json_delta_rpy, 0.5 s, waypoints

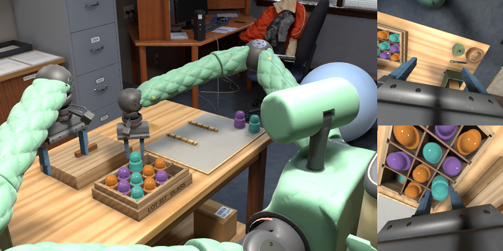R 747 -113 114, 0 0 -100, 73 68 0, 40. L 610 278 325, 0 0 -100, 0 100 0, 110. Base. Camera -214 875 883, 53 -73 -43, -81 -58 -2

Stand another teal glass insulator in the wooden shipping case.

{"right": {"position": {"x": 0.5, "y": -0.6, "z": -35.0}, "rotation": {"roll": 0.0, "pitch": -0.1, "yaw": 0.0}, "grip": 0.00}, "left": {"position": {"x": -0.3, "y": 0.1, "z": 0.1}, "rotation": {"roll": 0.1, "pitch": 0.0, "yaw": 0.0}}}
